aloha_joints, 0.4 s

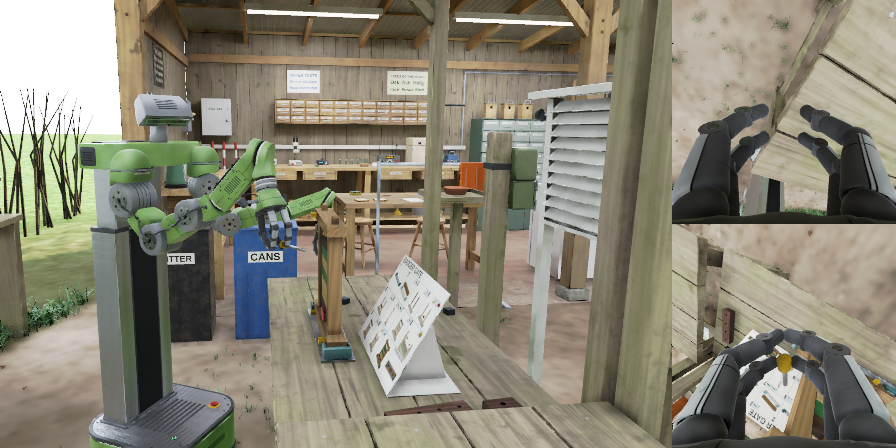R joints 7 46 63 25 106 153 -44, 667 -305 1052, 30 -19 -94, -78 51 -35, 0, tips 18 -6 146, 18 7 146, -18 15 147, -18 -15 147. L joints 53 28 60 16 129 139 -140, 414 620 802, -2 -7 -100, 82 -57 2, 34, tips 18 25 147, 18 -25 147, -18 -25 147, -18 25 146. Torso joints 545. Base. Camera 1330 -1566 1364, -36 92 -18, 93 37 1
[0.918, 0.496, 1.046, 0.280, 2.244, 2.422, -2.439, 0.27, 0.018, 0.025, 0.147, 0.018, -0.025, 0.147, -0.018, -0.025, 0.147, -0.018, 0.025, 0.146, 0.122, 0.800, 1.103, 0.439, 1.849, 2.677, -0.766, 0.00, 0.018, -0.006, 0.146, 0.018, 0.007, 0.146, -0.018, 0.015, 0.147, -0.018, -0.015, 0.147, 0.545, 0.000, 0.000, 0.000]

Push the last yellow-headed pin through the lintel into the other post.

[0.918, 0.494, 1.038, 0.291, 2.244, 2.422, -2.439, 0.27, 0.018, 0.025, 0.146, 0.018, -0.025, 0.146, -0.018, -0.025, 0.147, -0.018, 0.025, 0.146, 0.122, 0.802, 1.128, 0.436, 1.897, 2.844, -0.589, 0.00, 0.018, -0.004, 0.145, 0.018, 0.003, 0.144, -0.018, 0.009, 0.145, -0.018, -0.009, 0.145, 0.546, 0.000, 0.000, 0.000]
